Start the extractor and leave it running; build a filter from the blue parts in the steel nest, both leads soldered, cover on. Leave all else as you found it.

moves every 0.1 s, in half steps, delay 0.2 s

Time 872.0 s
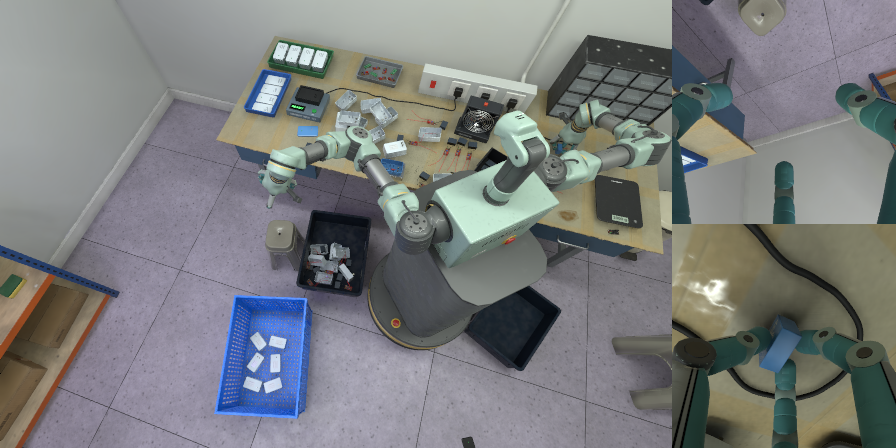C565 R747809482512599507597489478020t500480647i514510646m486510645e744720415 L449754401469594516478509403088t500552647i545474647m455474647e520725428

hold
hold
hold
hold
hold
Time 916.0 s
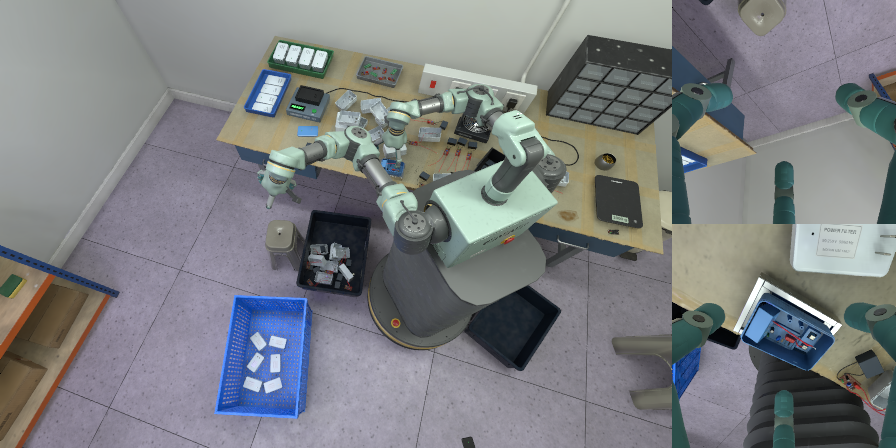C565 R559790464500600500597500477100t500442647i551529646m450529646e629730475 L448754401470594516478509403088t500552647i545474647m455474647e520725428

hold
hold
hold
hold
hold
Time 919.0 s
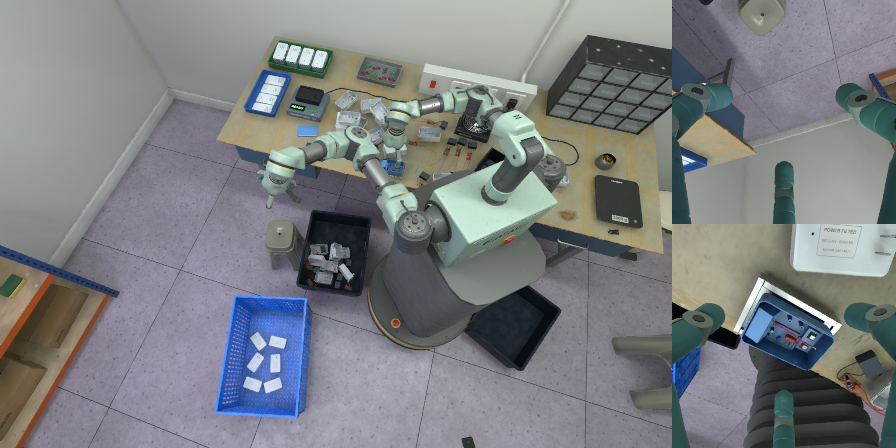C565 R559790464500600500597500477100t500442647i551529646m450529646e629730475 L448754401470594516478509403088t500552647i545474647m455474647e520725428

hold
hold
hold
hold
hold
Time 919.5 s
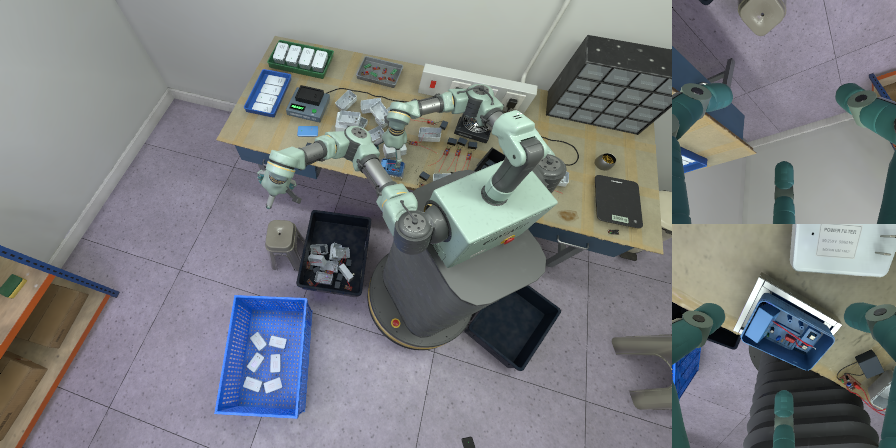C565 R559790464500600500597500477100t500442647i551529646m450529646e629730475 L448754401470594516478509403088t500552647i545474647m455474647e520725428

hold
R496500500503488501500t500495499i504502500m496503500
R487500499506474504500t500494499i505503500m495503500e490506495
R474502499512452508500t500495500
R466504500516436513500
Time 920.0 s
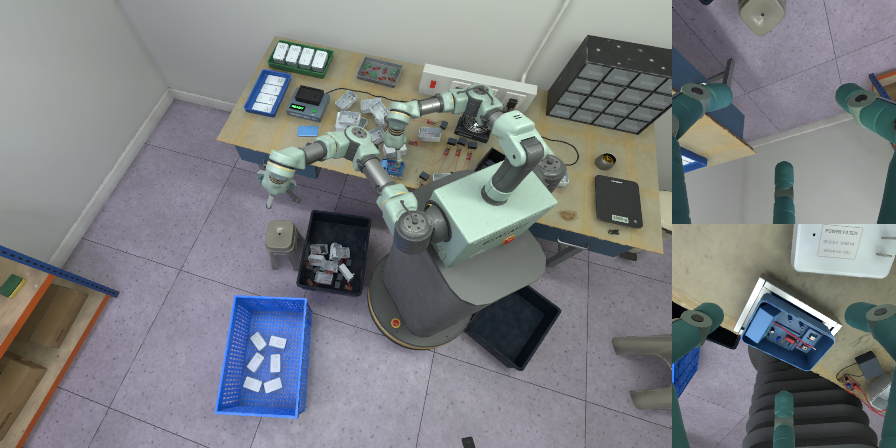C565 R558790464499600500598501479104t500440646i552530646m448530646e629729475 L448754401470594516478509403088t500552647i545474647m455474647e520725428

R460506500519424516500
R458506501519420516500
R456508502517420517500
R460510502516424515500
R468516501513440512500
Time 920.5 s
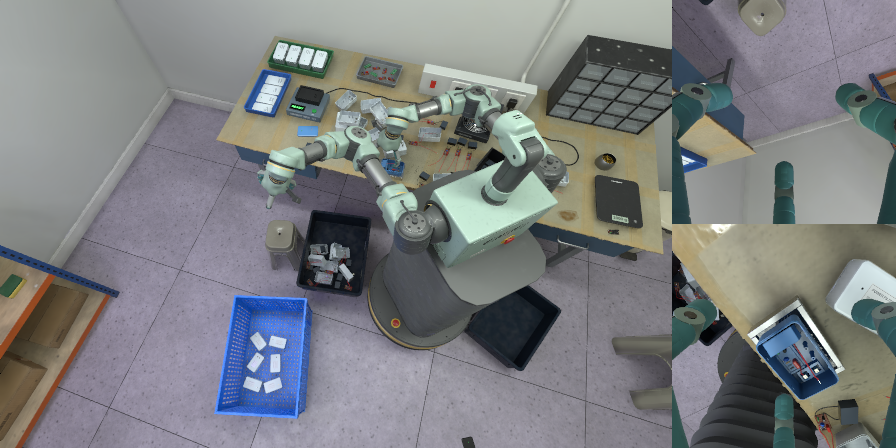C565 R550791465488599509596509525112t500436647i555532646m445532646e626729474 L448754401470594516478509403088t500552647i545474647m455474647e520725428

R480524499510458509500
R491528499
R497530499503490503500
R500526500
R500520500
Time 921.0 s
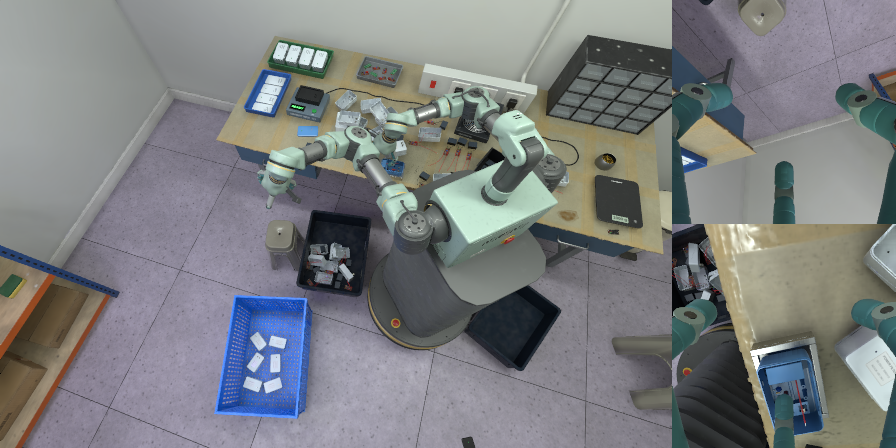C565 R545796465479597510581512557112t500436647i555532646m445532646e626731474 L448754401470594516478509403088t500552647i545474647m455474647e520725428

R498512501
R498506501
R496500500
hold
R497498499
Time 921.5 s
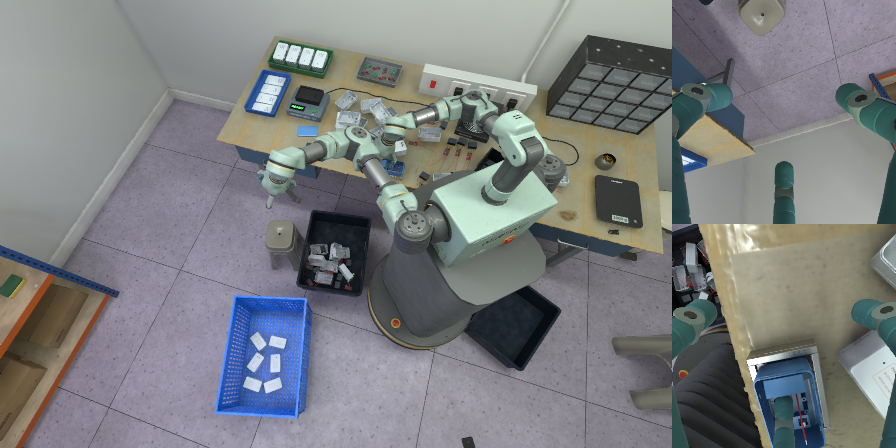C565 R544800466478597511581512557112t500436647i555532646m445532646e625734473 L448754401470594516478509403088t500552647i545474647m455474647e520725428

R498498501
R498498501
R498498501
R498498501
R498498501
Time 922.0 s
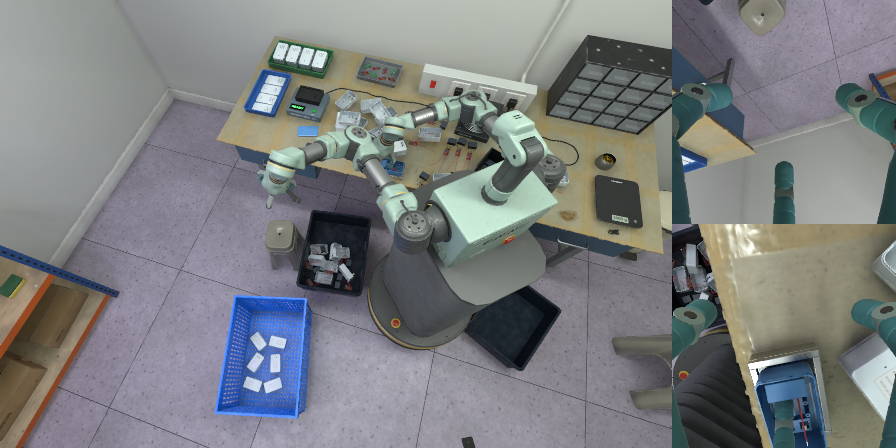C565 R543800466478597511581512557112t500436647i555532646m445532646e624734473 L448754401470594516478509403088t500552647i545474647m455474647e520725428

R497498499
hold
R497498499m501499501
hold
R502498499
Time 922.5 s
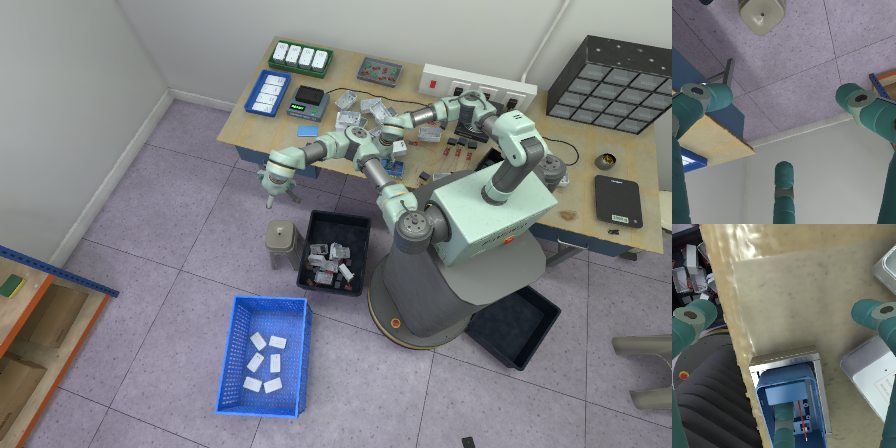C565 R542800466478597510581512557113t500436647i555532646m444533646e623734472 L448754401470594516478509403088t500552647i545474647m455474647e520725428

hold
R506498498m502498501
R506498498
R508496499
R508494499
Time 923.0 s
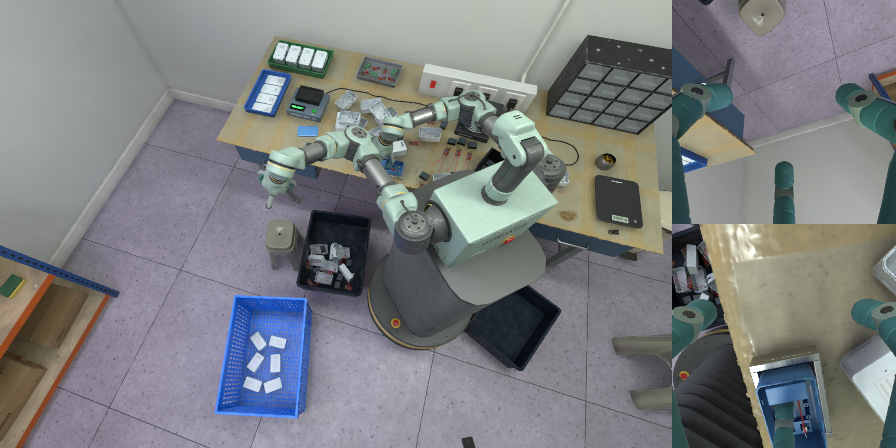C565 R542800466479597510581512557112t500436647i555532646m445532647e624734472 L448754401470594516478509403088t500552647i545474647m455474647e520725428

R510484498m501499500
R509472496
R515462494497500497500m499501499
R524458491495500491500
R544460486490502480500
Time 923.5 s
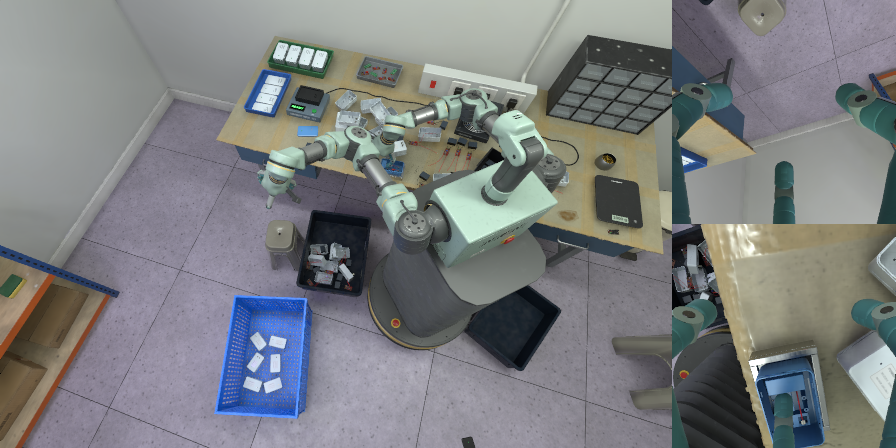C565 R543797466478597511581512557111t500436647i555532646m446531647e625733473 L448754401470594516478509403088t500552647i545474647m455474647e520725428

R561464481487504471500
R567472479484504468500e500468504
R559478482485504471500e499478503
R540486487490502480500
R523492493
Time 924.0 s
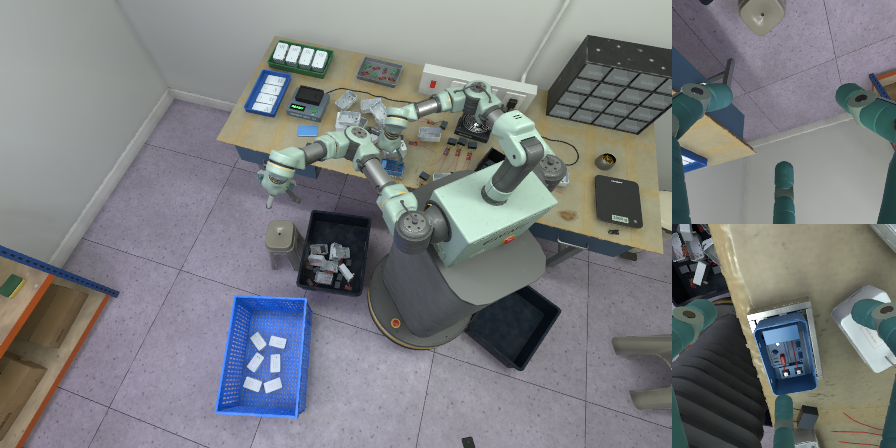C565 R553791463493600503583504555112t500436647i555532646m444532646e625725475 L448754401470594516478509403088t500552647i545474647m455474647e520725428

hold
hold
hold
hold
hold
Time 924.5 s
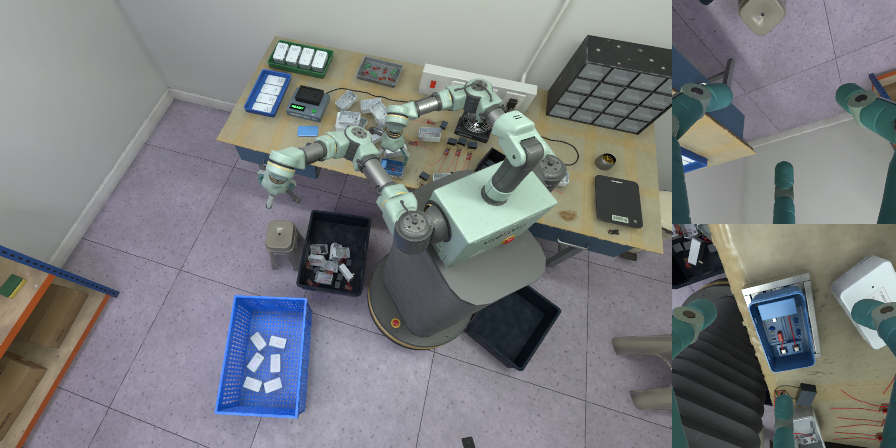C565 R557790461500600500584500555112t500436647i555532646m444532646e626723475 L448754401470594516478509403088t500552647i545474647m455474647e520725428

hold
hold
hold
hold
hold
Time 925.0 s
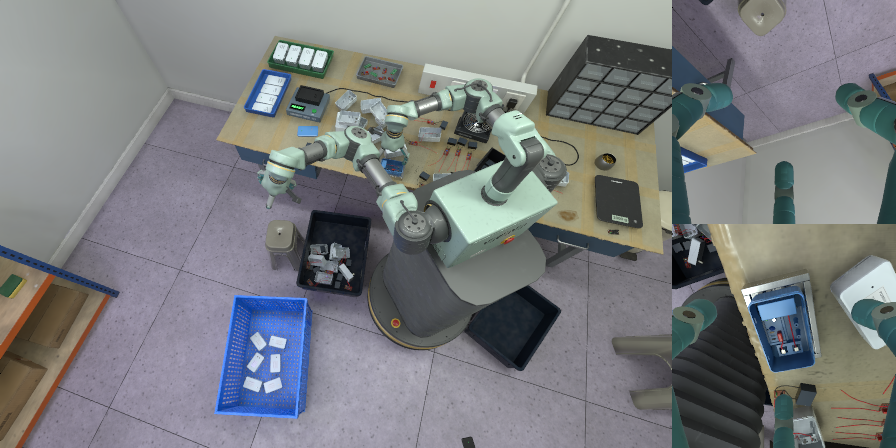C565 R557790461500600500584500555112t500436647i555532646m444532646e626723475 L448754401470594516478509403088t500552647i545474647m455474647e520725428

hold
hold
hold
hold
hold
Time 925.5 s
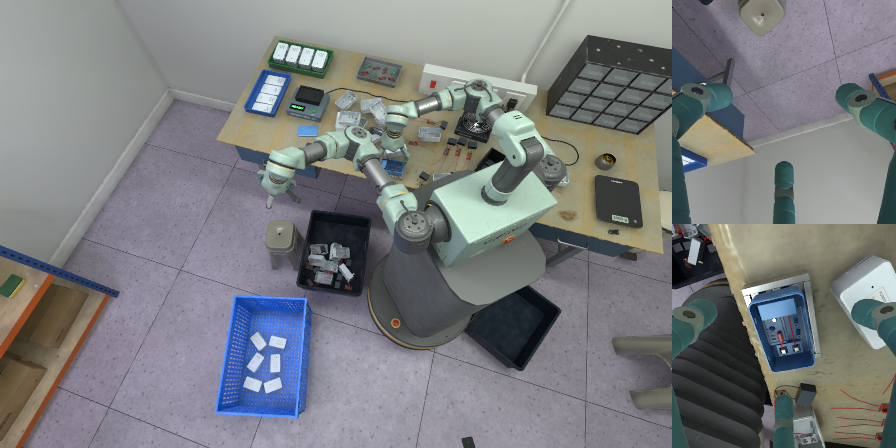C565 R557790461500600500584500555112t500436647i555532646m444532646e626723475 L448754401470594516478509403088t500552647i545474647m455474647e520725428

hold
hold
hold
hold
hold
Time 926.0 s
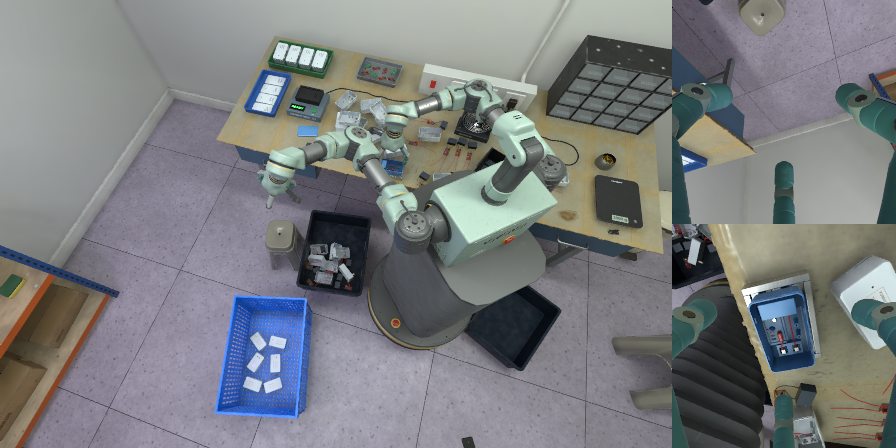C565 R557790461500600500584500555112t500436647i555532646m444532646e626723475 L448754401470594516478509403088t500552647i545474647m455474647e520725428

hold
hold
hold
hold
hold
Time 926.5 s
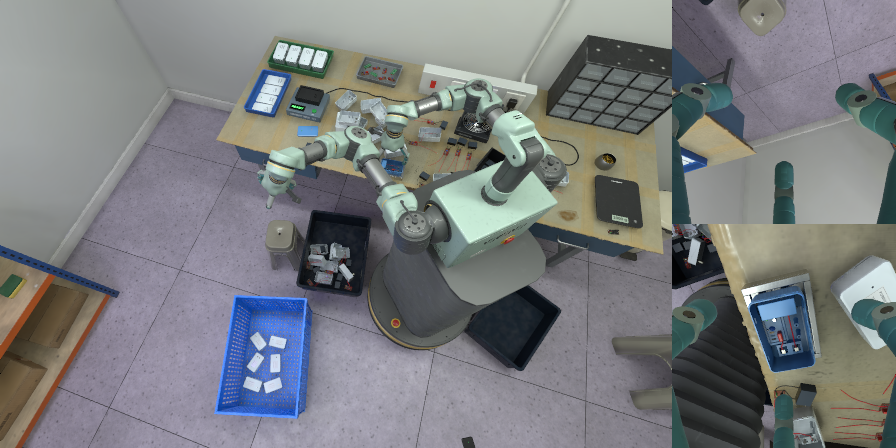C565 R557790461500600500584500555112t500436647i555532646m444532646e626723475 L448754401470594516478509403088t500552647i545474647m455474647e520725428

hold
hold
hold
hold
hold
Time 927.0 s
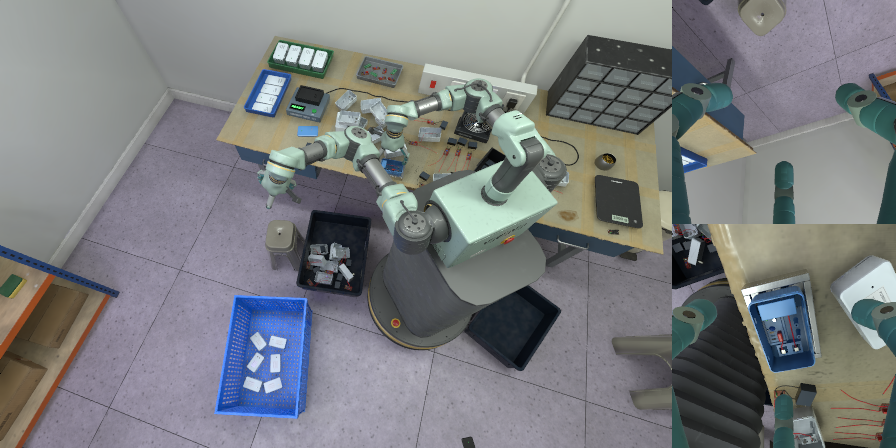C565 R557790461500600500584500555112t500436647i555532646m444532646e626723475 L448754401470594516478509403088t500552647i545474647m455474647e520725428

hold
hold
hold
hold
hold
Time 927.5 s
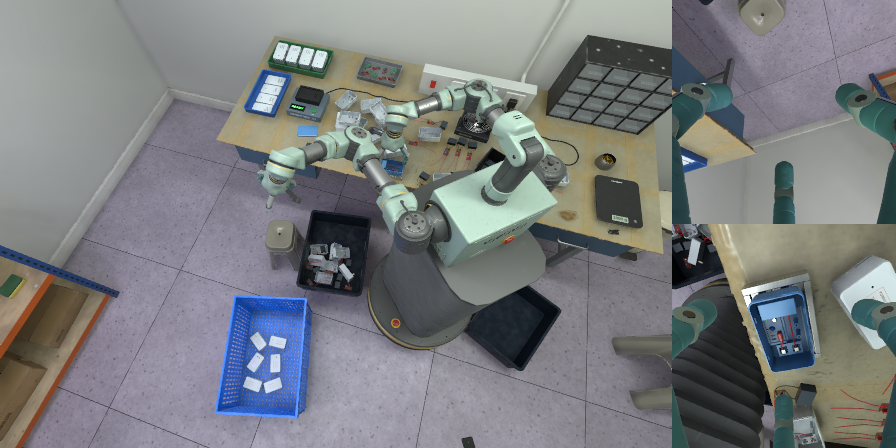C565 R557790461500600500584500555112t500436647i555532646m444532646e626723475 L448754401470594516478509403088t500552647i545474647m455474647e520725428

hold
hold
hold
hold
hold
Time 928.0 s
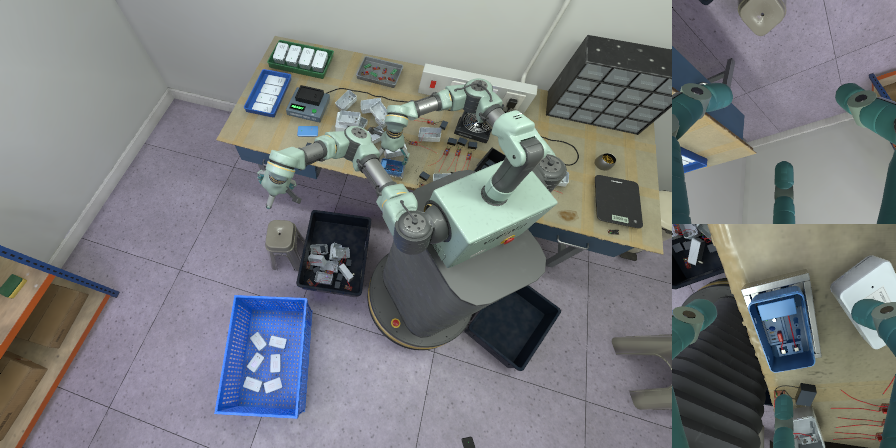C565 R557790461500600500584500555112t500436647i555532646m444532646e626723475 L448754401470594516478509403088t500552647i545474647m455474647e520725428

hold
hold
hold
hold
hold
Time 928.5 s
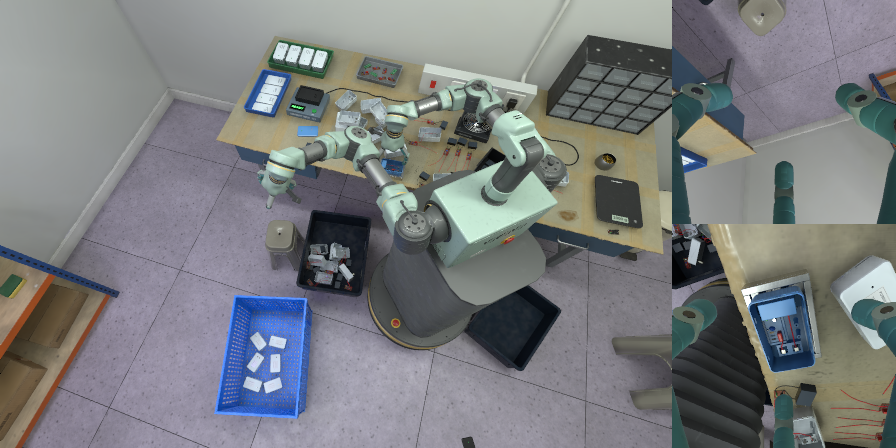C565 R557790461500600500584500555112t500436647i555532646m444532646e626723475 L448754401470594516478509403088t500552647i545474647m455474647e520725428

hold
hold
R502484499t500505500i495497500m505497500
R502468499
R502438499
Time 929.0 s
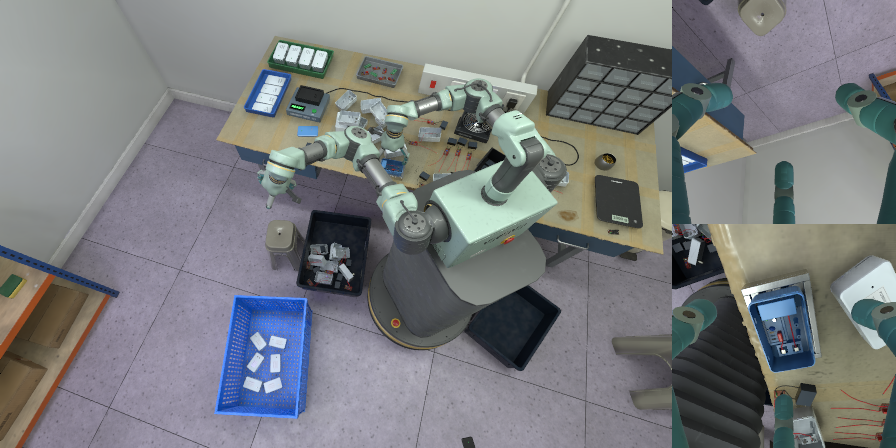C565 R557790461500600500584500555110t500437647i555532646m445532646e625723475 L448754401470594516478509403088t500552647i545474647m455474647e520725428

R504412499t500502500
R504386499t500497500i498499500m502499500
R504366499t500501500i494496500m507496500
R503352497i499500500m501500500
R503350497i501501500
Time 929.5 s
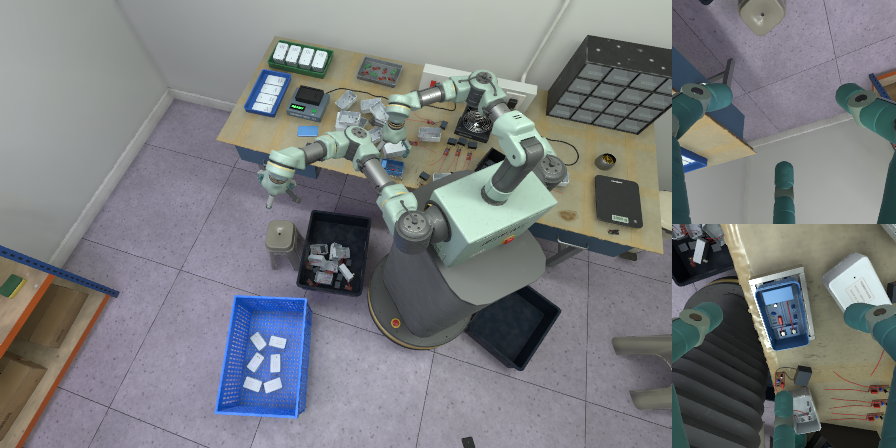C565 R557776462500600500584500555102t500440647i550529646m450529646e626715475 L448754401470594516478509403088t500552647i545474647m455474647e520725428

R503358497m497502500e499412485
R503376497
R504402499
R502430499
R502458499
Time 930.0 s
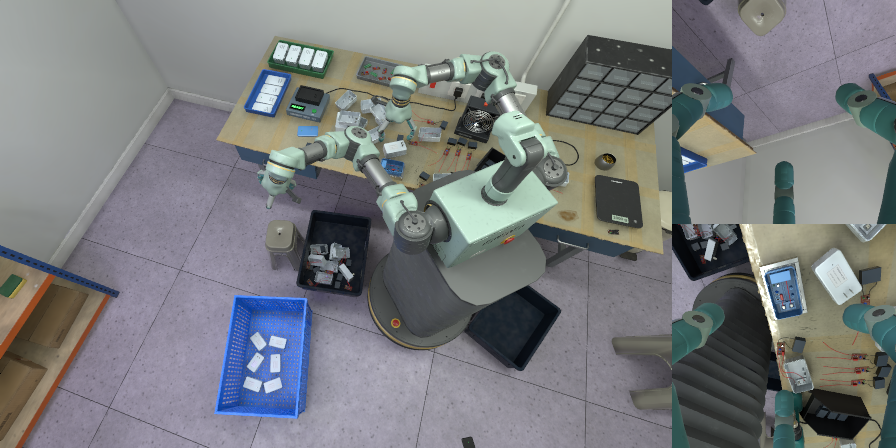C565 R557748461500600500584500555100t500442647i550529646m450529646e626696473 L448754401470594516478509403088t500552647i545474647m455474647e520725428

hold
R504492499
hold
hold
hold
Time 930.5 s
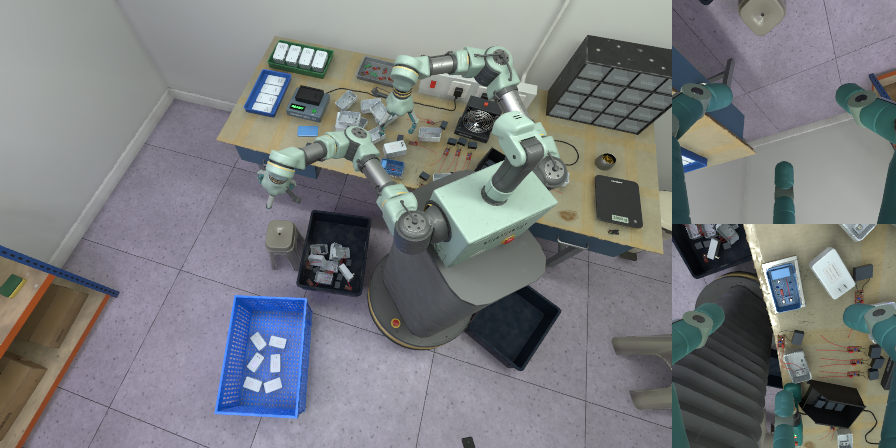C565 R556742461500600500584500555100t500442647i550529646m450529646e626690472 L448754401470594516478509403088t500552647i545474647m455474647e520725428

hold
hold
hold
B497502495
B489508481
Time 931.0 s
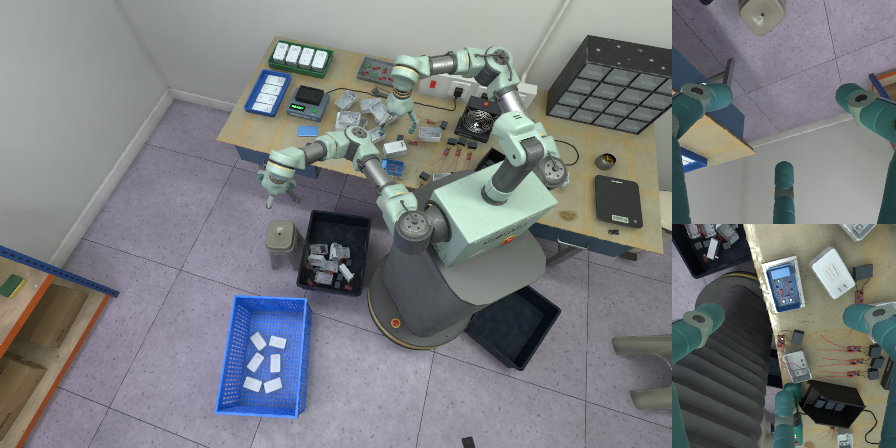C565 R557742461500600500584500555100t500442647i550529646m450529646e626690472 L448754401470594516478509403088t500552647i545474647m455474647e520725428

B479516463
R503494490500500500500 B472523449
B470524447
B474520455
L499500503 B484512471
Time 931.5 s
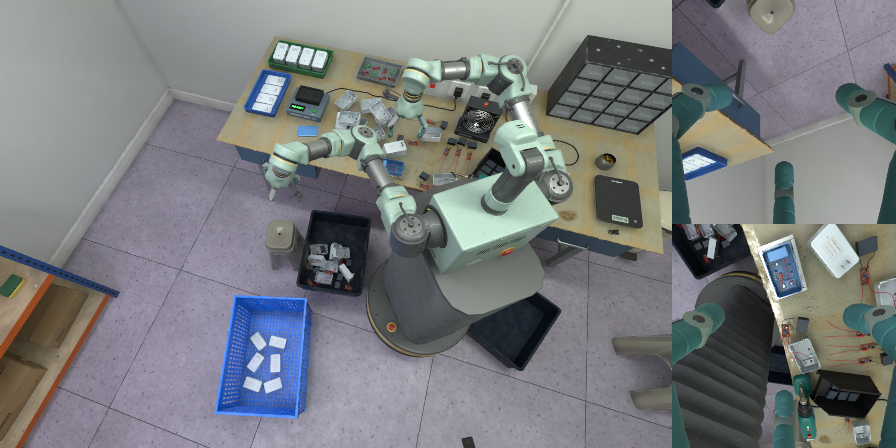C565 R568741454500600500590500543100t500442647i550529646m450529646e637690456 L452753409472594520466509407088t500552647i545474647m455474647e526724426

B492506485
B491505482
B483509466
B474515448
B468518441
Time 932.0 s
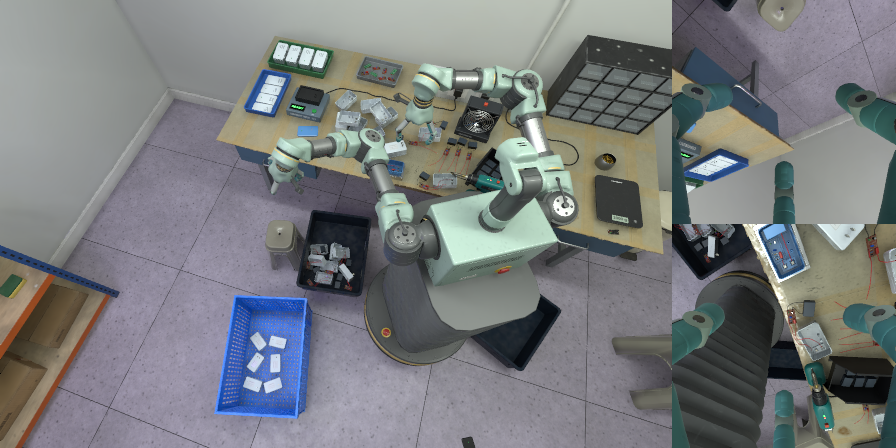C565 R574743452500600499593500536100t500442647i550529646m450529646e642691447 L455755416474594521458509410088t500552647i545474647m455474647e530725425

B468518442
B474515453
B484509470
B493504485
B493503485
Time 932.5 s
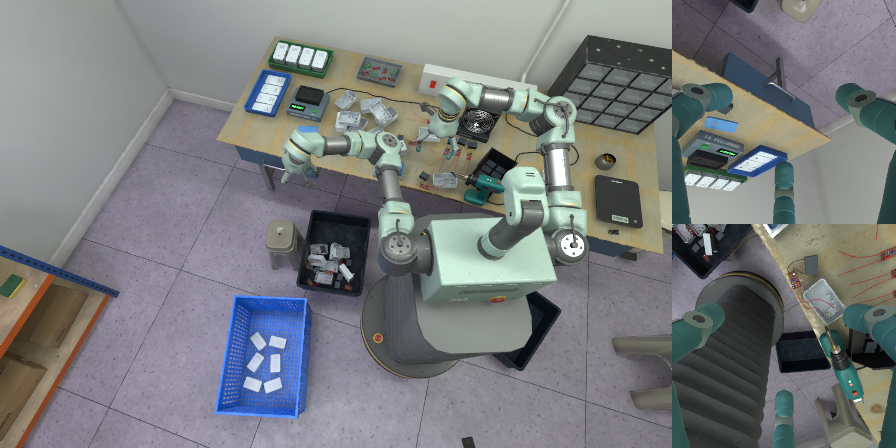C565 R590741436500600501599500517100t500442647i550529646m450529646e658690420 L466753424478594527441510420088t500552647i545474647m455474647e543725421

B485506471
B476510452
B468513439
B464515433
B464516433
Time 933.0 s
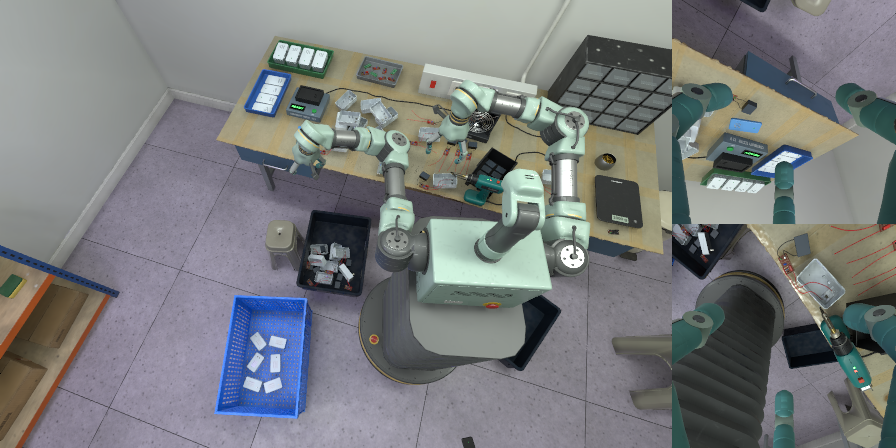C565 R602742430500600500600500504100t500442647i550529646m450529646e666690402 L478754433482594529431509428088t500552647i545474647m455474647e552724419

B468515439
B474511450
B483507466
B493503483
hold
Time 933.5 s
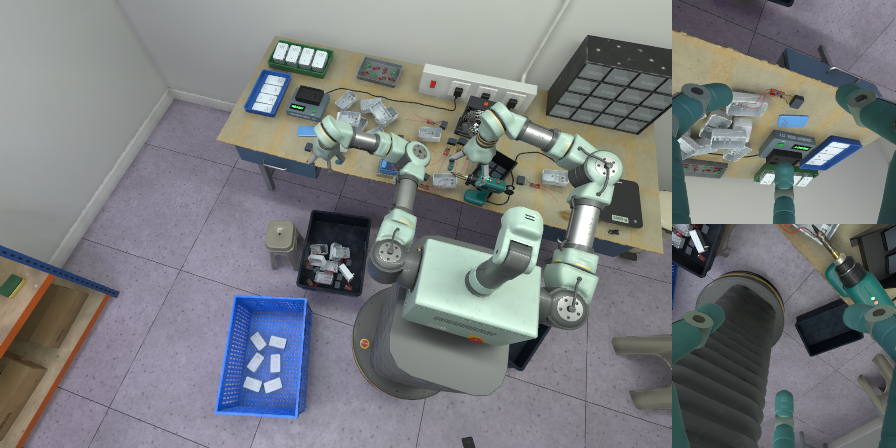C565 R614742412500600500599500485100t500442647i550529646m450529646e673690376 L493754439488594532419509442088t500552647i545474647m455474647e564725412

hold
hold
hold
hold
hold
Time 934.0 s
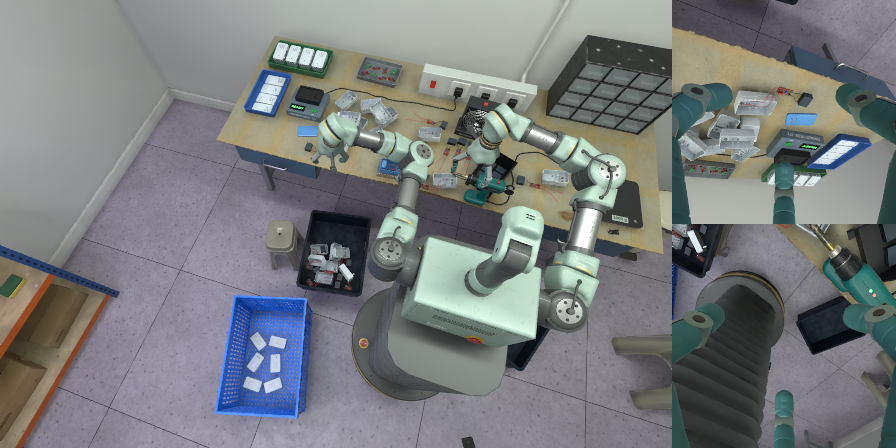C565 R616742412500600500599500484100t500442647i550529646m450529646e674690372 L496754440488594532418509443088t500552647i545474647m455474647e566725411

hold
hold
hold
hold
L500496496
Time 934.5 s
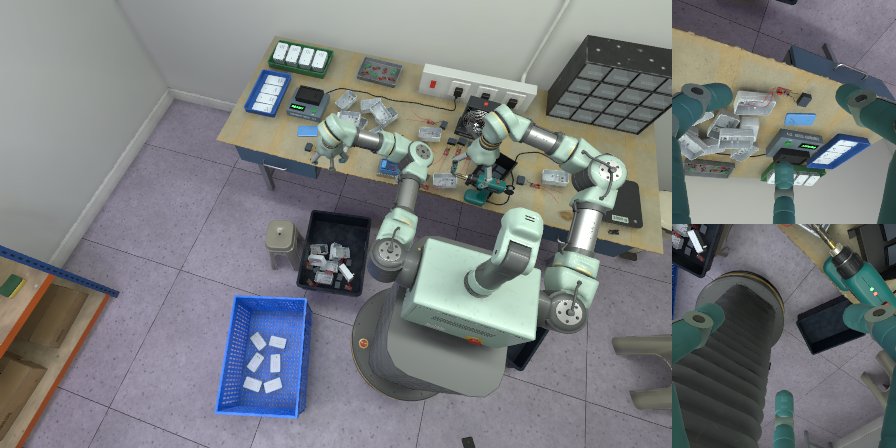C565 R616742411500600500599500484100t500442647i550529646m450529646e674690372 L495754440488594532418509443088t500552647i545474647m455474647e566725411

hold
hold
hold
hold
hold
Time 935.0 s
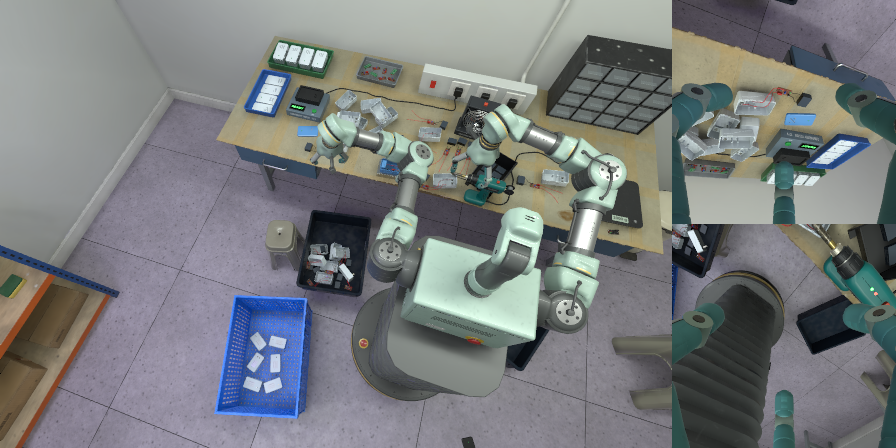C565 R616742411500600500599500484100t500442647i550529646m450529646e674690372 L495754440488594532418509443088t500552647i545474647m455474647e566725411

hold
hold
hold
hold
hold
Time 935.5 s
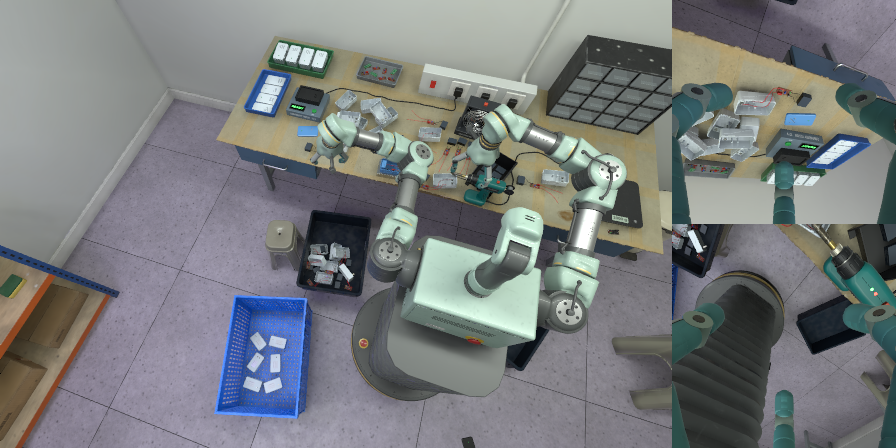C565 R616742411500600500599500484100t500442647i550529646m450529646e674690372 L495754440488594532418509443088t500552647i545474647m455474647e566725411

hold
hold
hold
hold
hold
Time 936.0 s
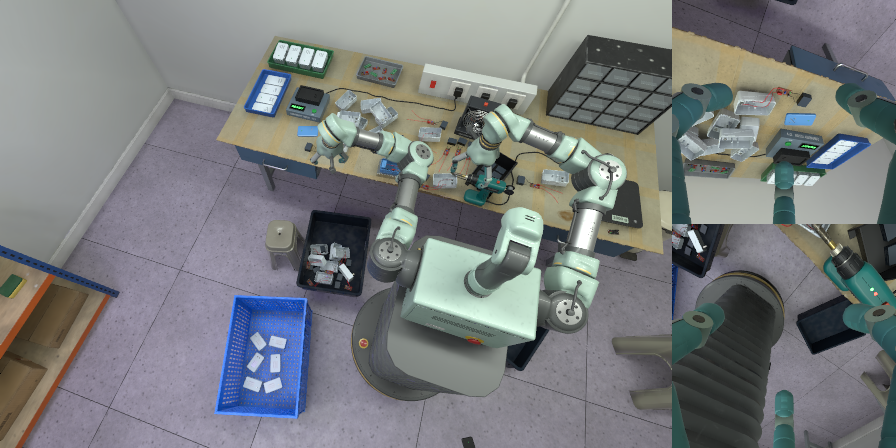C565 R616742411500600500599500484100t500442647i550529646m450529646e674690372 L495754440488594532418509443088t500552647i545474647m455474647e566725411

hold
hold
hold
hold
hold
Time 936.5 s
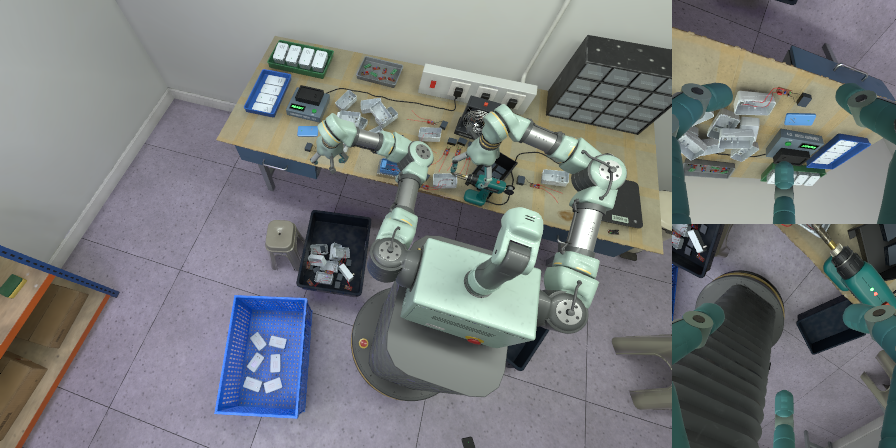C565 R616742411500600500599500484100t500442647i550529646m450529646e674690372 L495754440488594532418509443088t500552647i545474647m455474647e566725411

hold
hold
hold
hold
hold
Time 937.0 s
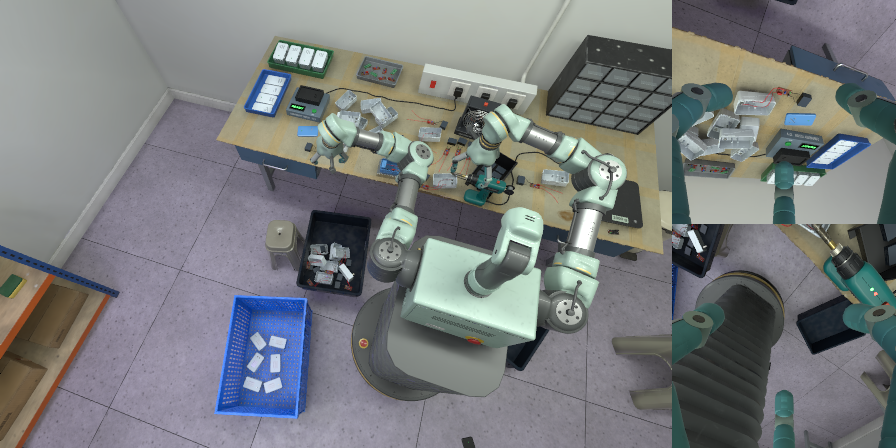C565 R616742411500600500599500484100t500442647i550529646m450529646e674690372 L495754440488594532418509443088t500552647i545474647m455474647e566725411

hold
hold
hold
hold
hold
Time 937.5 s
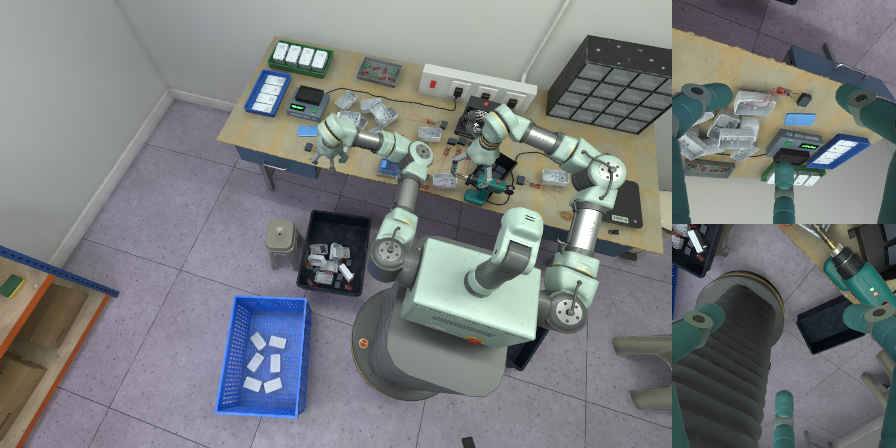C565 R616742411500600500599500484100t500442647i550529646m450529646e674690372 L495754440488594532418509443088t500552647i545474647m455474647e566725411

hold
hold
hold
hold
hold
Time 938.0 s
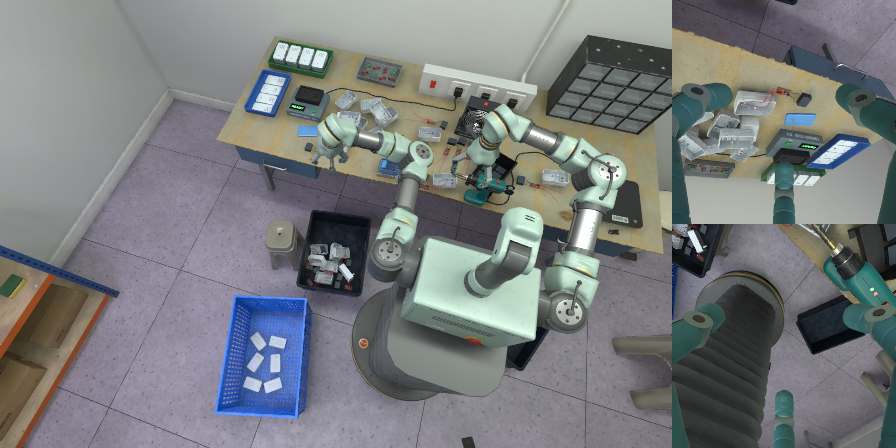C565 R616742411500600500599500484100t500442647i550529646m450529646e674690372 L495754440488594532418509443088t500552647i545474647m455474647e566725411

hold
hold
hold
hold
hold
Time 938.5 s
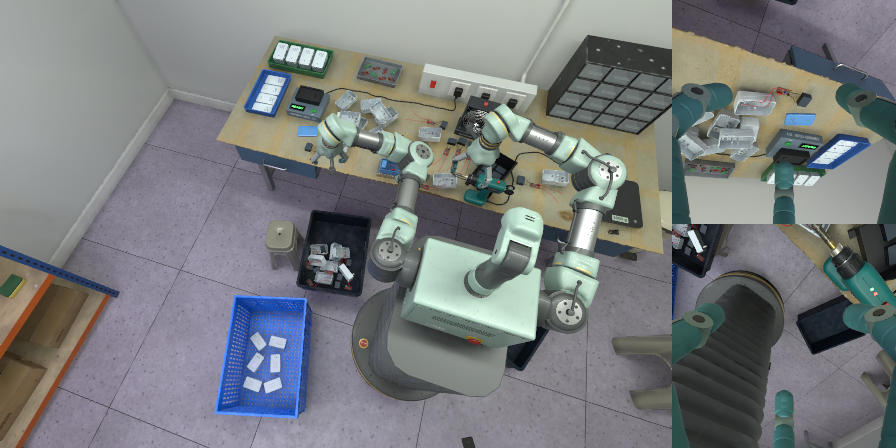C565 R616742411500600500599500484100t500442647i550529646m450529646e674690372 L495754440488594532418509443088t500552647i545474647m455474647e566725411

hold
hold
hold
hold
hold
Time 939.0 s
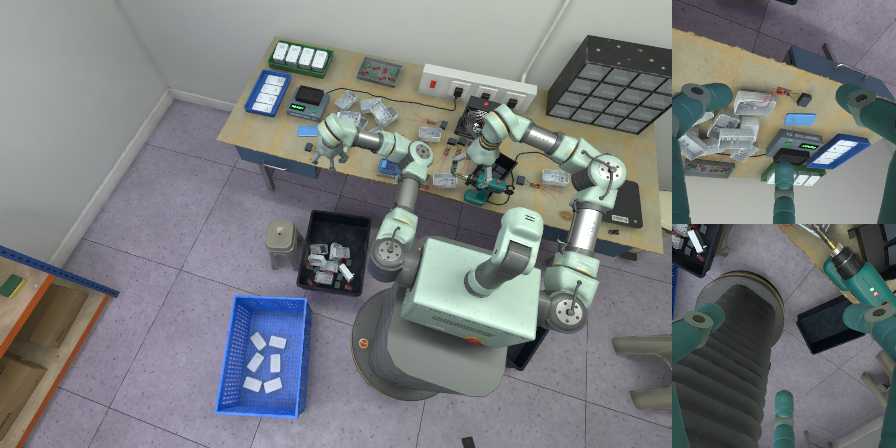C565 R616742411500600500599500484100t500442647i550529646m450529646e674690372 L495754440488594532418509443088t500552647i545474647m455474647e566725411

hold
hold
hold
hold
hold
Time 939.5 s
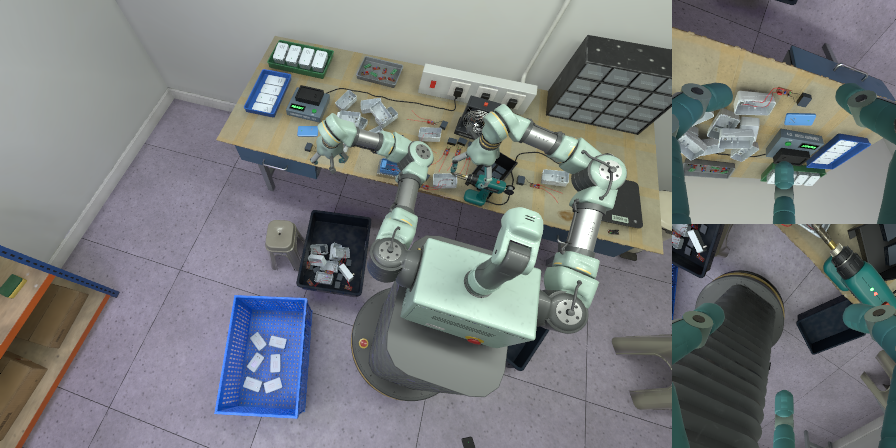C565 R616742411500600500599500484100t500442647i550529646m450529646e674690372 L495754440488594532418509443088t500552647i545474647m455474647e566725411

hold
hold
hold
hold
hold
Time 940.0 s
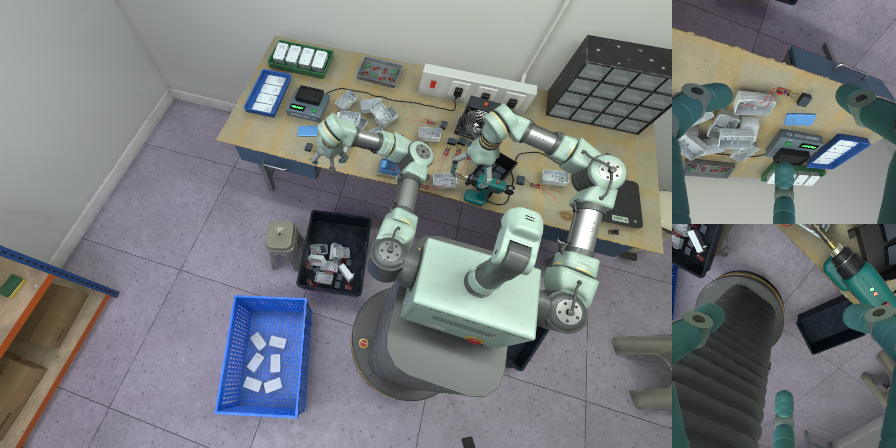C565 R616742411500600500599500484100t500442647i550529646m450529646e674690372 L495754440488594532418509443088t500552647i545474647m455474647e566725411

hold
hold
hold
hold
hold
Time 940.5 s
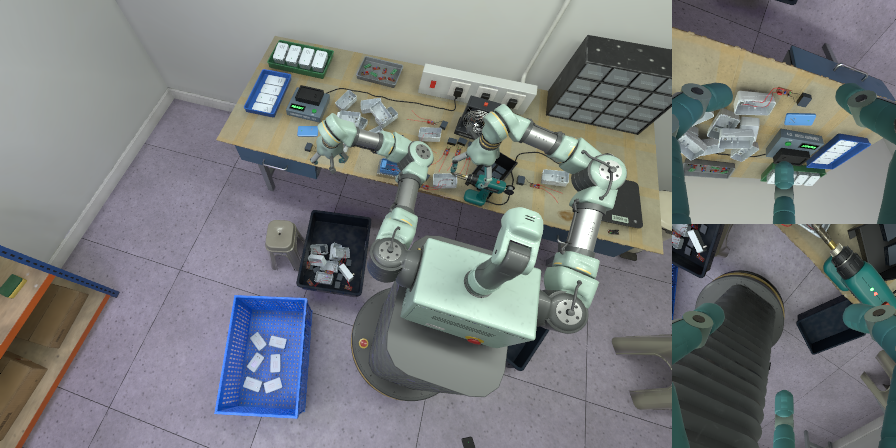C565 R616742411500600500599500484100t500442647i550529646m450529646e674690372 L495754440488594532418509443088t500552647i545474647m455474647e566725411

hold
hold
hold
hold
hold
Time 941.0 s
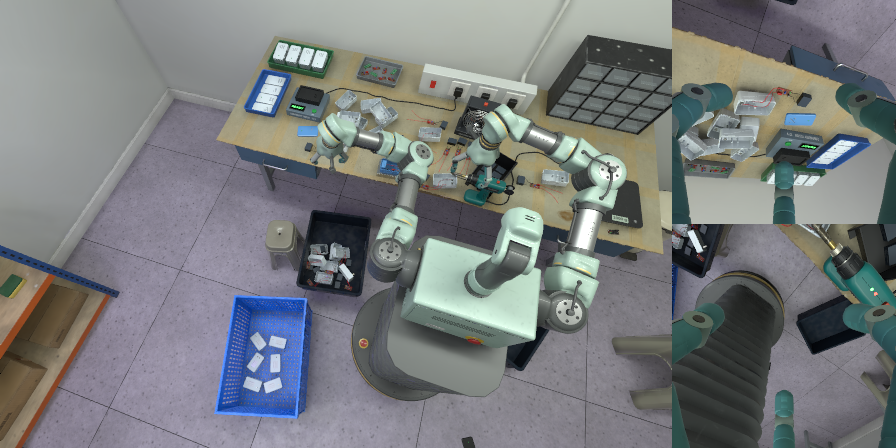C565 R616742411500600500599500484100t500442647i550529646m450529646e674690372 L495754440488594532418509443088t500552647i545474647m455474647e566725411

hold
hold
hold
hold
hold
